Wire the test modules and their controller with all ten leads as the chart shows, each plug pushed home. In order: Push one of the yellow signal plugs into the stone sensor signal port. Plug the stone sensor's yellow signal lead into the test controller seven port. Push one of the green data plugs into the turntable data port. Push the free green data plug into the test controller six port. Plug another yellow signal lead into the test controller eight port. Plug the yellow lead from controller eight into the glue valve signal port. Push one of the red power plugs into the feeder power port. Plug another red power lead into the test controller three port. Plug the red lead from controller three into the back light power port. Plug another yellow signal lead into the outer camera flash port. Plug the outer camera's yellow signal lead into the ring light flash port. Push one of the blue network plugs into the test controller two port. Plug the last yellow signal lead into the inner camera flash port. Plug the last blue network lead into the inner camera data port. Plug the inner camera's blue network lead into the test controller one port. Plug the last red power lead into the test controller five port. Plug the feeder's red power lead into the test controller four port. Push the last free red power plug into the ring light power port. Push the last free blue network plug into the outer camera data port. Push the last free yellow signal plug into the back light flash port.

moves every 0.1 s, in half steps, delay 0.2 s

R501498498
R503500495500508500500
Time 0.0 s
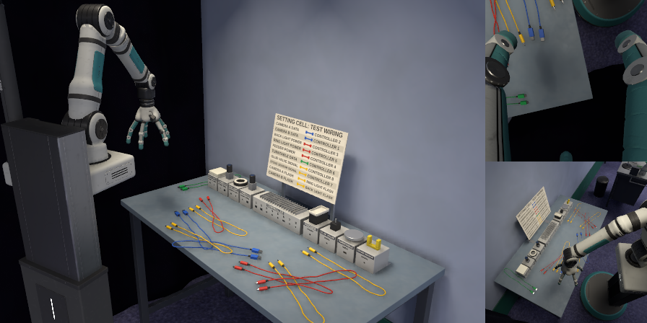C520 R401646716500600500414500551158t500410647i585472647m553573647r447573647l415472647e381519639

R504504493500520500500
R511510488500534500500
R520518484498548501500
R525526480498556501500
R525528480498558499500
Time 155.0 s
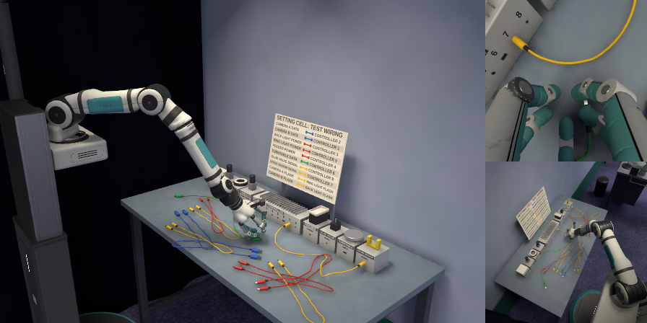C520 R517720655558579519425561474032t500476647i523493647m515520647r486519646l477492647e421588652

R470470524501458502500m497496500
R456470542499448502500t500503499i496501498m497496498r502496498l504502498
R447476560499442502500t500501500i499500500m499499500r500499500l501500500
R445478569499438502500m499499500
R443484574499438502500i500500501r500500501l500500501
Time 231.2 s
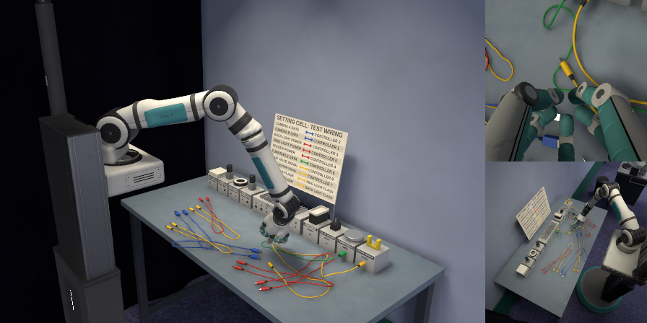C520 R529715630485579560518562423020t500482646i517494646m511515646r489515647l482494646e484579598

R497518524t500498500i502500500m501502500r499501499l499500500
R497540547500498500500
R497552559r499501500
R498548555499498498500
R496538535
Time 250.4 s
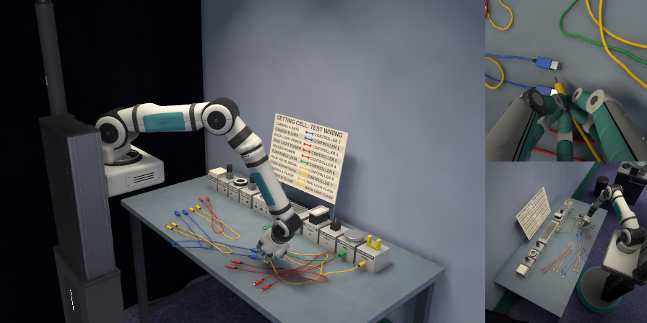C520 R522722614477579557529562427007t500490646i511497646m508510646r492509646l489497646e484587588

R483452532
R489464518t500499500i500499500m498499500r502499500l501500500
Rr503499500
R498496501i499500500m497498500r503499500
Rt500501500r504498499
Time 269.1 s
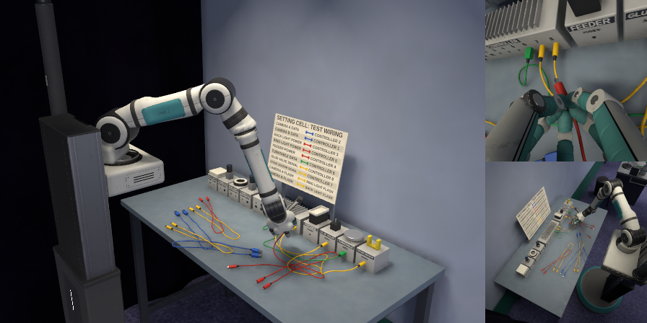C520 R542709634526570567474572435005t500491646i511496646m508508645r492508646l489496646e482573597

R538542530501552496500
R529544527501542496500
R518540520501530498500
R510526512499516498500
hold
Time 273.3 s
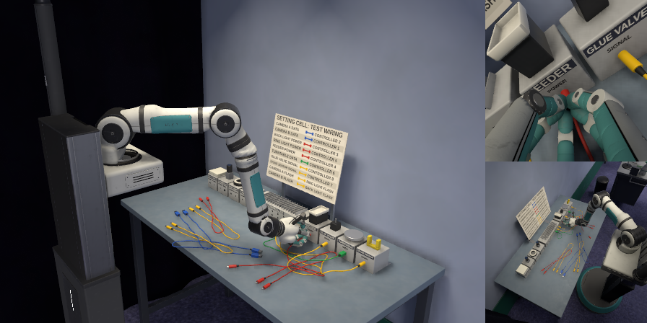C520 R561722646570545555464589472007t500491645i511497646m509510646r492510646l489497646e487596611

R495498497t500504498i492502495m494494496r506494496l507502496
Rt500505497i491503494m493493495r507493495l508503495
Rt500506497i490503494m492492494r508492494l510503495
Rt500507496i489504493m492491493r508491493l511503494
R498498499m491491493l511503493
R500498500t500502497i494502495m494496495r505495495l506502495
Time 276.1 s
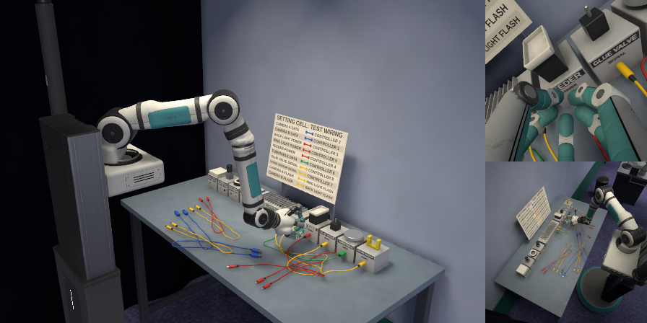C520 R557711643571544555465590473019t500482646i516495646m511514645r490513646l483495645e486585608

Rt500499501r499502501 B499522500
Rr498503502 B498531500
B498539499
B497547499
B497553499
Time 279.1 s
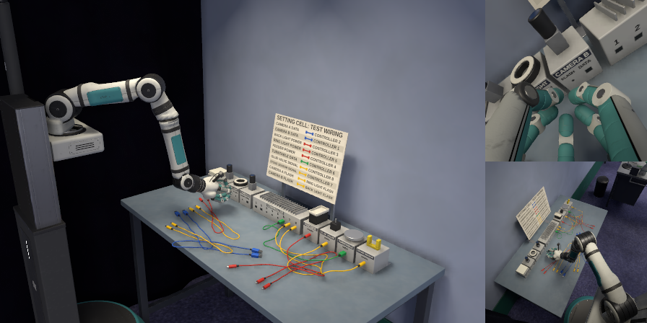C520 R482710723569545556465589472020t500482647i517494646m511515647r489515646l483495647e411584688

R466492506485448513500
R465496508483446511500
R462500511480446510500
R462500513480448508500
R463502515481448506500
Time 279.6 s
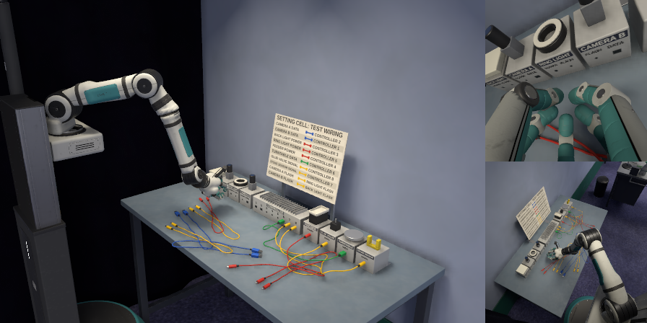C520 R474709725538558572473581448020t500482647i518494646m511515647r489515646l483495647e410579682

R463506517480446504500
R464512519480446502500
R468516520479450500500
R476516518483460499500
R484516515489472499500
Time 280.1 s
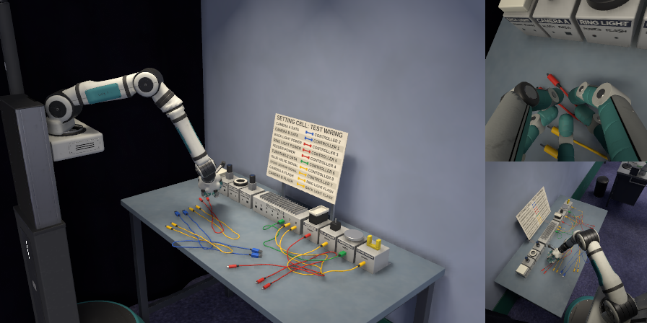C520 R464711729500573569501569427020t500482647i518494646m511515647r489515646l483495647e410579687

R490510509494486500500
hold
hold
hold
R497518526500496500500t500498500i501499500m501501500r499502500l498499500
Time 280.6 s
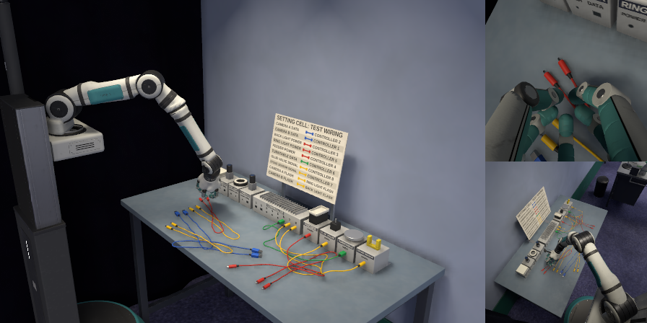C520 R460715732486579560517561423020t500482647i518494646m511515647r489515646l483495647e411581692

R495540552500494500500i502499500
R492552565500494500500
R494548558499496498500
R496536537
R496524516502498499500
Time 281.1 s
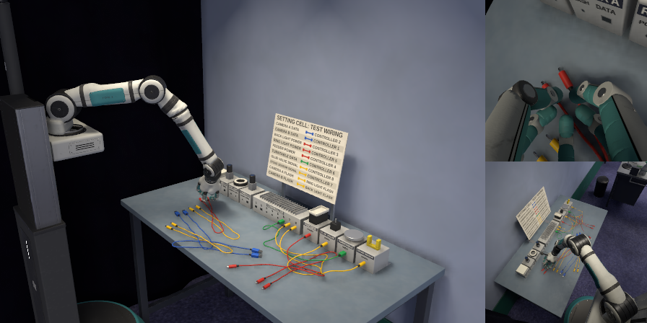C520 R460722741484579559520561424024t500480647i519494646m512516647r489516646l481494647e412589697

R499512502
R496508499
Rm500503501
R496506501m500504501r499504502
Rt500504500i497501500m498500501r501501502l503501500
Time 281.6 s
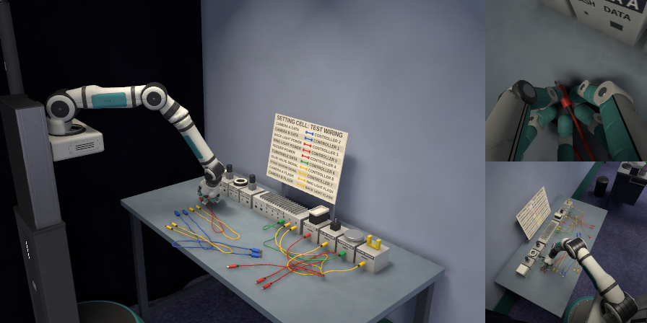C520 R460728745483579559522561424021t500480647i519493646m512513646r489514645l481494647e412595700

Rt500505500i494502500m497499501r503498502l505502500
Rt500505500i491503500r503500501
Rt500505500i495502500m497499501r503499501l505502500
Rt500505500i495502500m500503501r501503501l505502500
Rt500503499i496501498m497499499r503499499l505502498
Rt500506497i491503495m494494496r507494496l509503495
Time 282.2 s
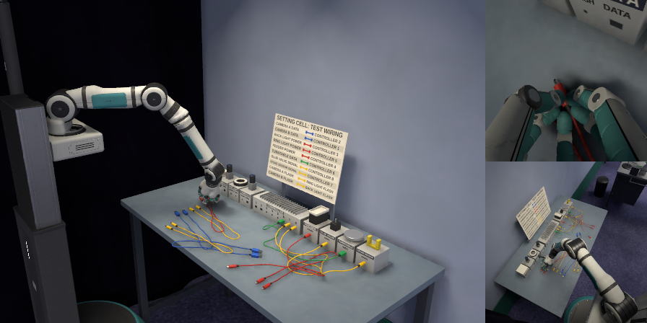C520 R460728745483579559522561424011t500486647i513496647m509510646r491510646l486495647e412595700

Ri491503495l509503495
Rm494495497
Rl507503496
hold
Rt500499500i499501499m499501500r501501500l501501499
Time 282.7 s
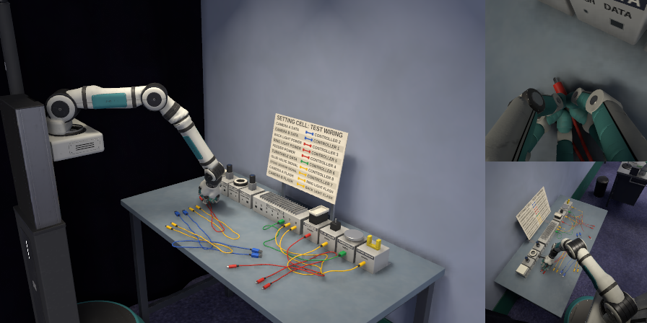C520 R460729746483579559522561424006t500489646i510496646m508508645r492508646l489496646e412596700

Rt500504498i494502496m496497497r505497497l506503496
Ri493503496m495496497r506496497l508503496
hold
hold
hold
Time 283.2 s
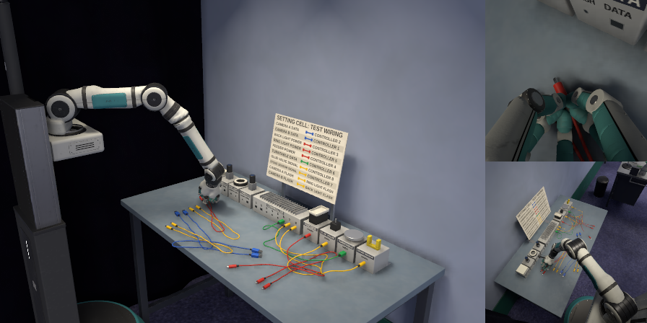C520 R460728746483579559522562424006t500489646i510496646m508508645r492508646l490496646e412596700

Ri493503496
Rt500505498
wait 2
R496502499t500501500i500501500m500503501r501502501l501501500
Rt500503498i496502498m497499498r504498498l504502497
Rt500506497i492503496m494496497r506495496l508503495
R498500501
R498496501
R496488501
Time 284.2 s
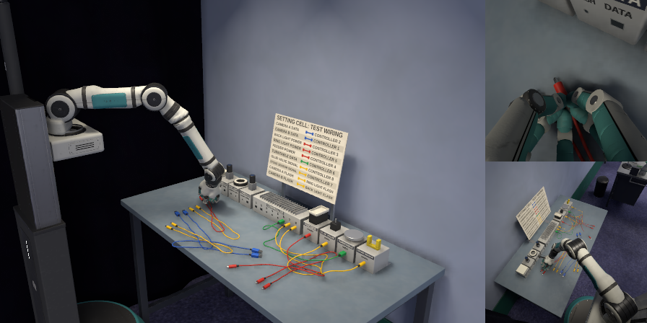C520 R460728745483579559522562424006t500489646i511496647m509508645r492508646l489496646e412596700

R496478499
R498466499
R498456499
R498444499
R498434499
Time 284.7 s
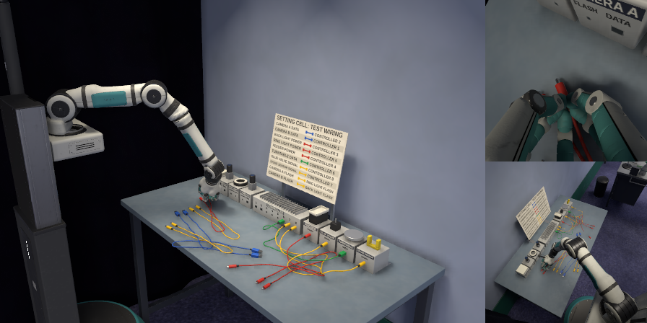C520 R459725746483579559522562424006t500490646i510497647m508509646r492508646l489496646e412592700

R498444501
R498472501
hold
hold
hold
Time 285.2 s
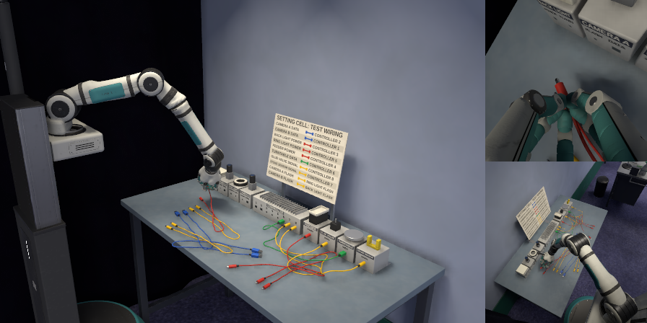C520 R459712746483579559522562424006t500490646i510497647m508509646r492508646l489496646e410580700

hold
hold
R498498499
hold
hold
R499498498
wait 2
R502478493500508500500
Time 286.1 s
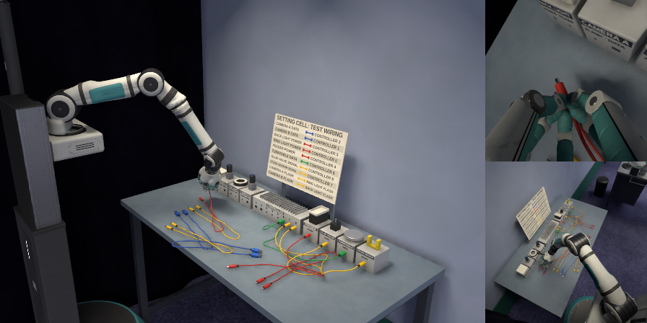C520 R459712745483579559522562424006t500490646i510497647m508509646r492508646l489496646e410581700

R508458485502516499500
R523444464504526501500
R537444443504534501500
R550450431506538500500
R555462427506540500500
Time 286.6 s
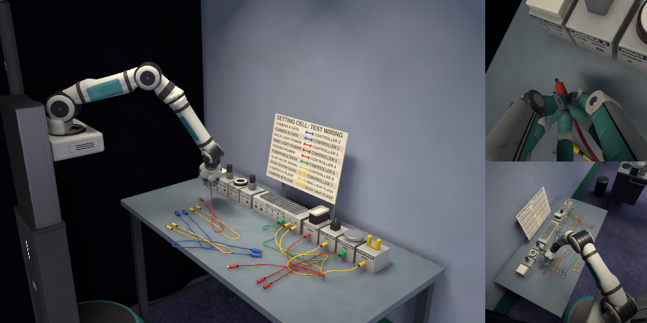C520 R463704740492578563510563423006t500490646i510497647m508509646r492508646l489496646e408574697

R559474424506540500500
R561480423506538498500
R561488423506538498500
R561496425506540498500
R562504427503540497500
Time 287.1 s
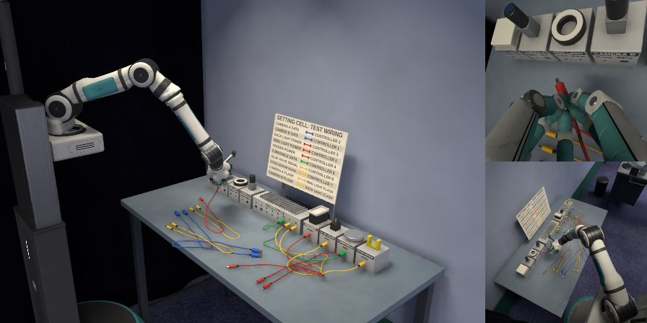C520 R480696720515574566483567428006t500490646i510497647m508509646r492508646l489496646e407569684

R564510429503538497500
R563522433505538496500
R565532437505538496500
R561546446503536495500
R557558454503536495500
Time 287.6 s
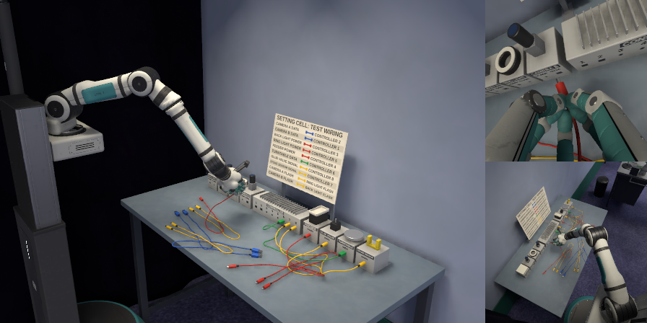C520 R498699701539570559461571442006t500490646i510497647m508509646r492508646l489496646e408576675

R550572470503532495500
R541578484501526496500
R528568496501516498500
R516548504499510498500
R506524505
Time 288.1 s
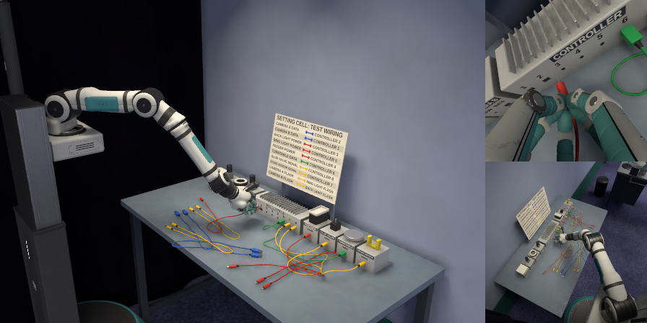C520 R513717691555568548448574456006t500490646i510497647m508509646r492508646l490496646e412595673

R499506504499502498500
hold
hold
hold
hold
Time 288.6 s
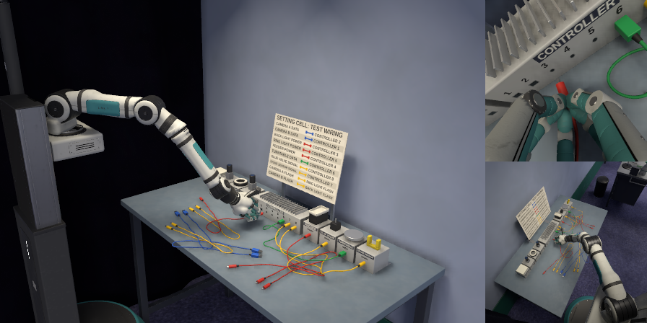C520 R514722692558567546447574458006t500490646i510497647m508509646r492508646l490496646e412603674

hold
R496496501
Rl508503496
hold
Rt500499500i499500500m499502500r501502500l501500500
Rm498499500r502500500
R501498504500498500500i499500500m497499500r503499500
R506498507498496501500t500501500m496497500
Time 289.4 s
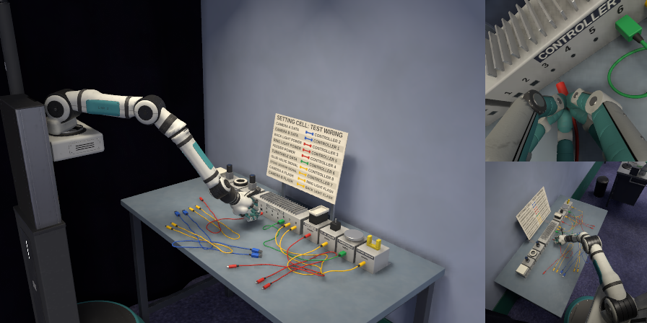C520 R514722692558567546448574458007t500490646i511497647m508509646r492509646l489496647e412602674

R509498510498492501500m495497499r504497499
R512498511498492501500
R509500510498494501500m495496497r505497498
R509498508
R506496507m495496497r506497497
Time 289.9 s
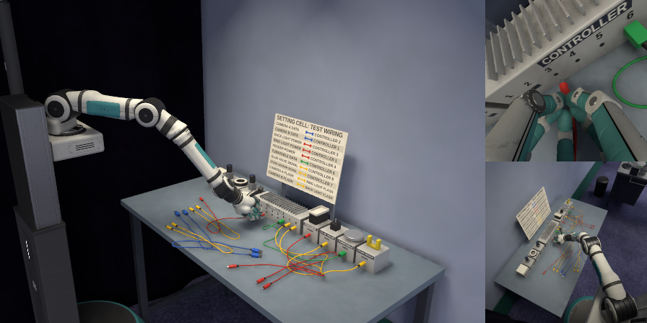C520 R516722694555568548449573455009t500488647i511496648m508510648r491510648l489496647e412606674

R504496507m494496496r506497497
R507496508r507497497
R504498507r507496496
Rm494495496
hold
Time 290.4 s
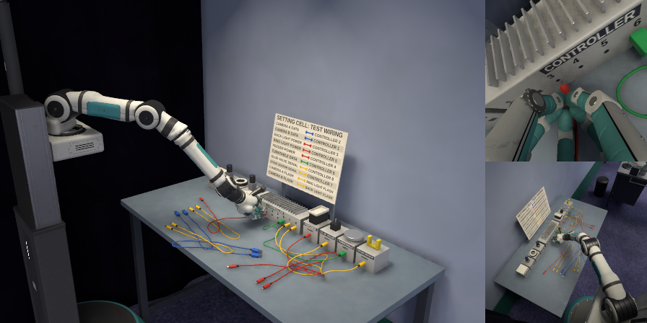C520 R518722695554569548449573454008t500488647i511496648m508510648r492509648l489496647e412608675

Rm493494495r507496496
Rr508496496
Rm492494495
R496496499r508496495
R490494495m492493494r509496495
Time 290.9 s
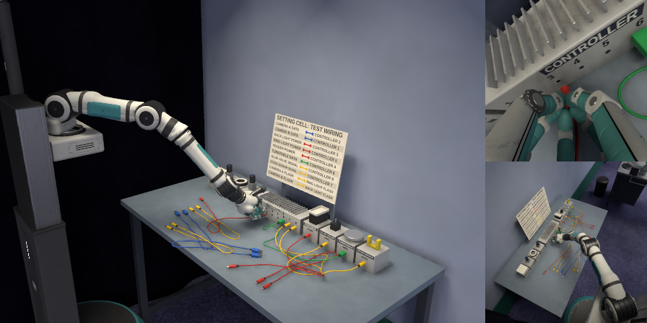C520 R519722696554569548449573454008t500488647i511496648m508510648r492509648l489496647e412608676

R484496488m491493494
R480498487
R484498490
Rm490494494
Rr509497495
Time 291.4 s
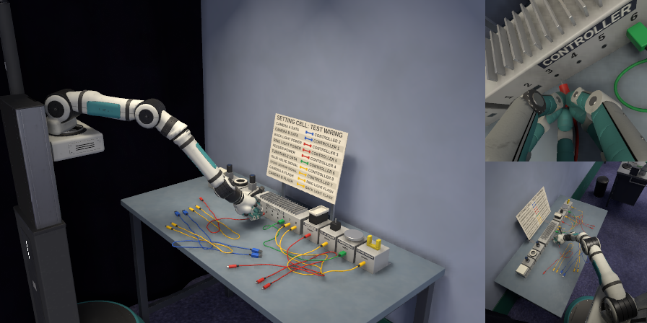C520 R516722694554569549449573454007t500488647i511496648m508509647r493508647l489495647e412606674

hold
Rm489493493r510498495
Rr510498496
hold
R501496502501496502500m488493493r511498496
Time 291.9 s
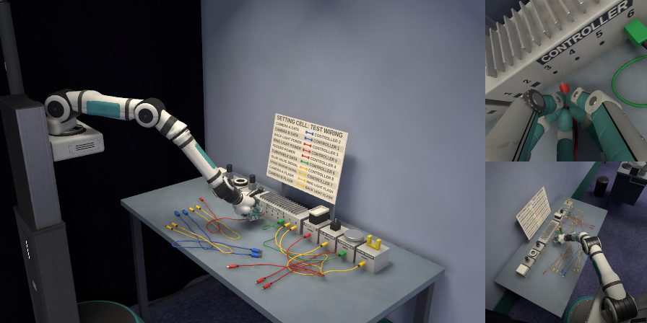C520 R516722693554569549450573454007t500488647i511496648m508509647r493508646l489495647e412605674

R506494507497490505500
R509492508495488506500m488493492
R509494510493488506500m487492492r511499496
R507496508495492506500
R507496508
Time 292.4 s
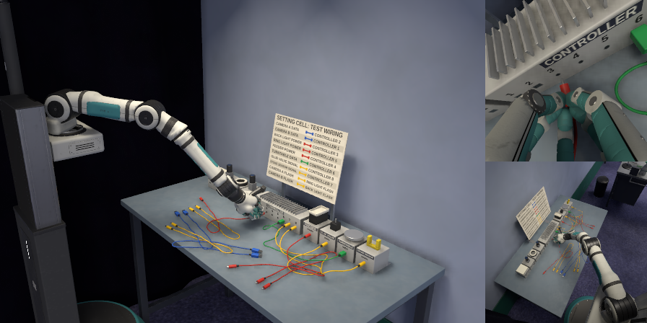C520 R517722694550571550450571450007t500488647i511496648m508509647r493507647l489495647e412608674

R504496507500498500500m486492491r512499495
R506496507
R504496505
Rm486491490r513499495
R501496504
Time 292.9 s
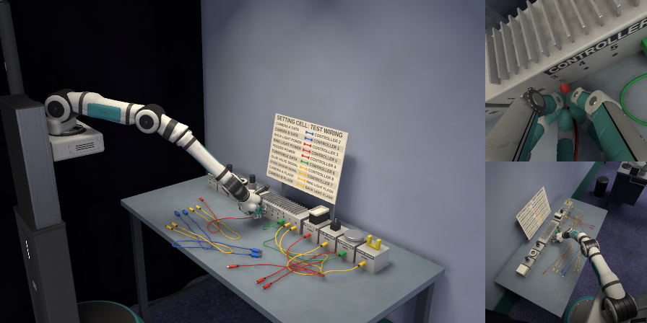C520 R519722696545573551450568446007t500488647i511496648m507509648r492508647l488495647e412612675

Rm485490490
Rr514498495
R501496504501500498500m485490489r514498494
R499496502510500491500r515498494
R498496501520500482500m485489489
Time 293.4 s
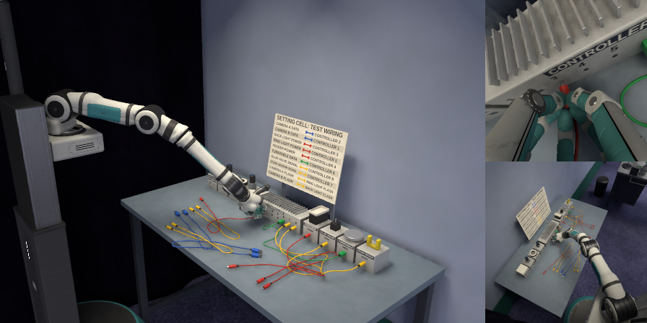C520 R519722696545573551450568446008t500488647i511496648m507510648r492509647l488495647e412612676

R498498501526500475500
R500498500528502475500m485488488r516498493l502501499
R500496500526502475500m485487488
R502496499526500475500m484486487
R503496503518500482500m484485487r517498493
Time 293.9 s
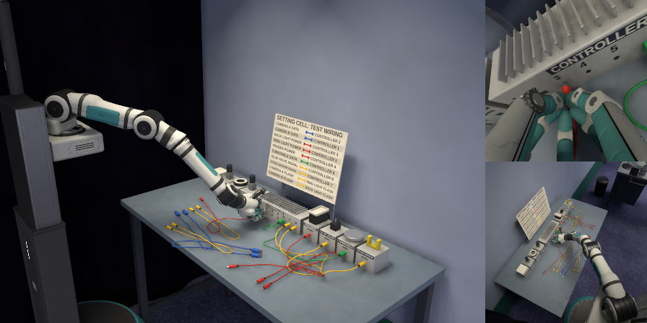C520 R519722696555557561461582458008t500488647i511496648m507511648r492509647l488496647e410618672

R507494508
R509490510503500495500m484484486
R512490513m484483486r518499493
R510496514m493492494r510502497
R504498507m498498499r501504502
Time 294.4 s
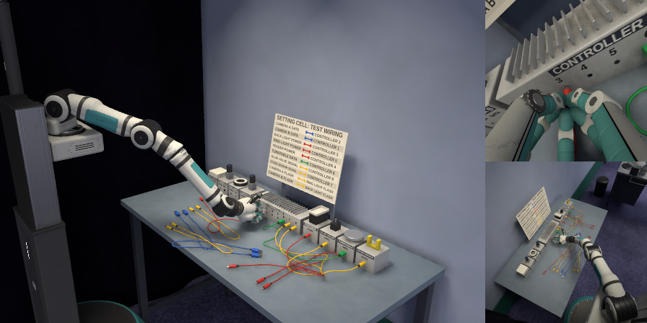C520 R519722696561543567470590469004t500488647i511497648m505510647r496505645l488495648e408626670

R501494502m499499500r498504503
R498492499m499499499r497504502
R492496494m498498499
R486498489
R484500490
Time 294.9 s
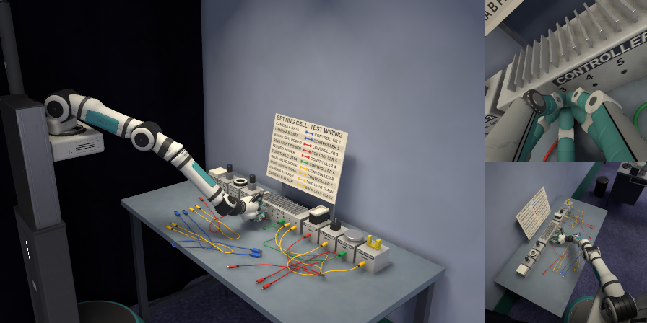C520 R521721698561542567471591469006t500488647i512496648m508510648r495506646l488496648e408628671

R488498493
R491498497
hold
hold
hold
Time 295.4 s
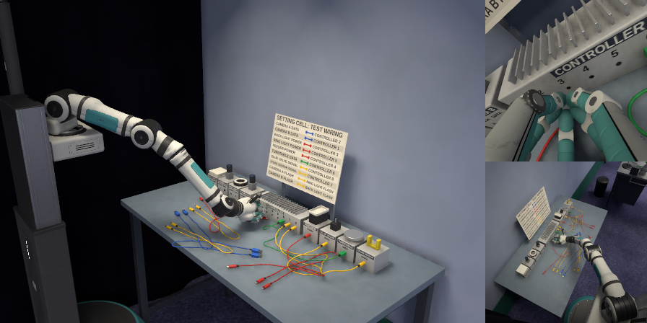C520 R519721696561542567471591469007t500488647i511496648m507510648r494509646l488496648e408625670

R495496497490500509500
R491496497479500519500
R491492497473500523500
R489496497473500523500
R491494497473500523500
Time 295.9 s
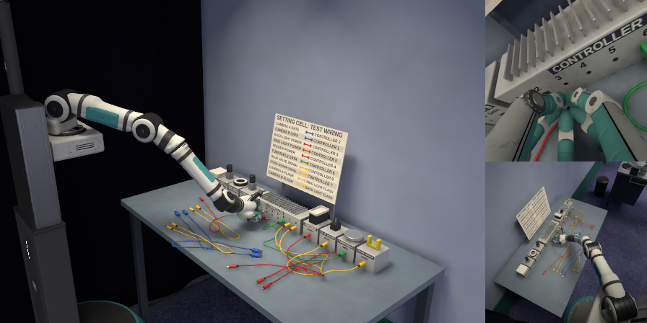C520 R518722695557554563463584461007t500488647i511496648m507510648r494509646l488496648e410619670

R493494496475500522500
R495494497486500515500
hold
R496496499498500501500
hold
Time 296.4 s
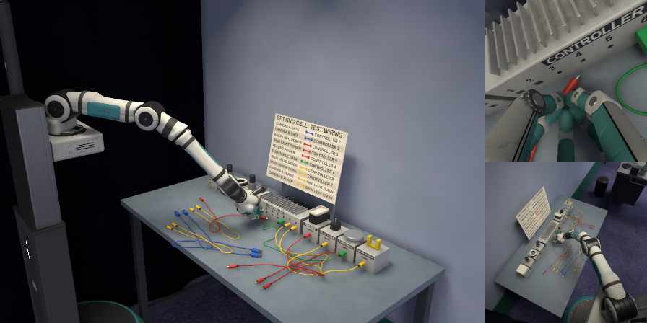C520 R516722694546573551451569447007t500488647i511496648m507510648r494509646l488496648e412609674

hold
R496496499t500500499i500500499m500500499r499501500l501500499
R496492499500502500500t500496499i503499499m502503499r497504500l497499499
R492494509502514499500t500493499i507498499m504505499r495506500l494498499
R489498520501526498500t500490500i509497499m505508499r494508500l491497499
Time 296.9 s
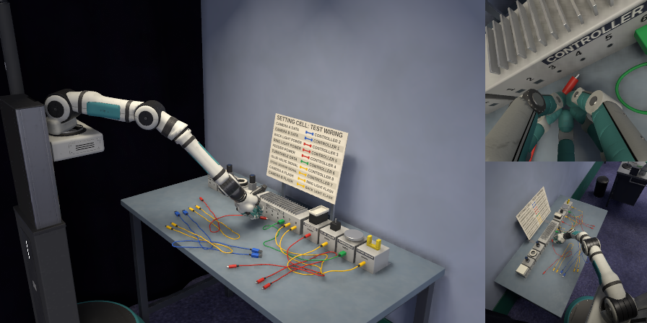C520 R516721694546573550451568446008t500488647i512496647m508510648r493509646l488496647e412608674

R489500526499532498500t500491500i509497500m506508500r494508501l491497500
R487500527500534500500
R487502527500534500500
R489502524499534498500m501501500
R490502524499532498500i501500500
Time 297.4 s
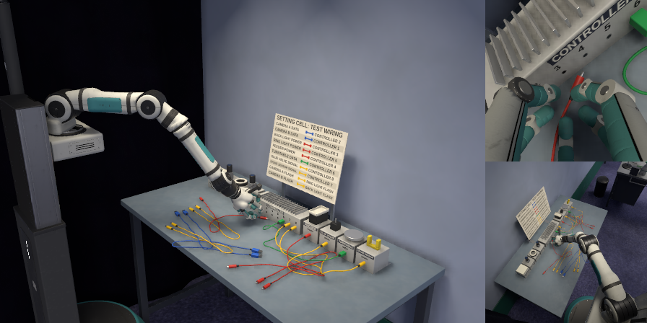C520 R514721699558572538439569461031t500476646i522493646m514519647r486519647l478493646e413599679

R490502522500530500500
R492508515500520500500
R494520508500510500500
R498526501
R498520499
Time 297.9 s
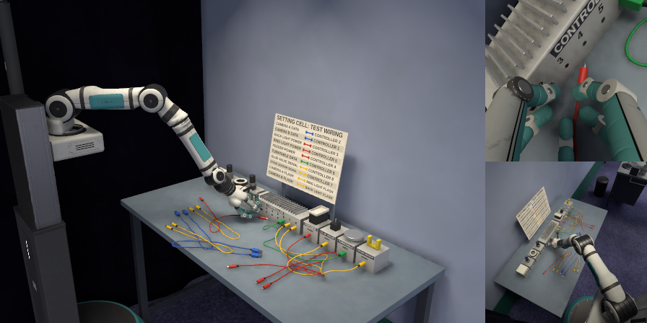C520 R513724703565572523432569476033t500476646i523493647m514520647r485520647l477492647e413594688

R498512499
R498510501
Ri499500500r501503501
R500508500t500504500i496501500m498501502r503500501l504501500
Rt500507500i493502500m496498502r505498501l507503500
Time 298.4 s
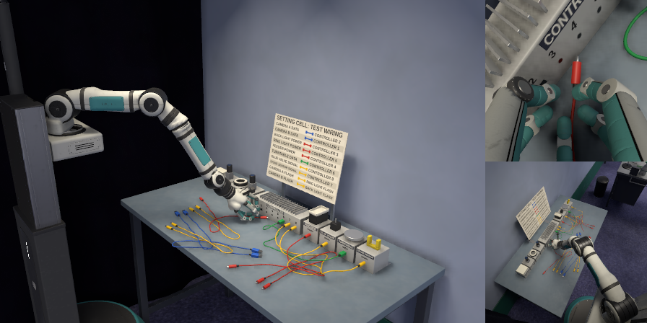C520 R512727703566572522432569477028t500476646i523493647m514516645r486515645l477492647e413598689

Rt500510500i490503500m494496502r506495501l510503500
Rt500510500i490503500m494495501r505497501l510504500
Rt500503499i495502498m497499499r503499499l505502498
Rt500506496i490503494m494494495r507494495l510503494
Rt500510494i486505491m491490492r509489492l514505491
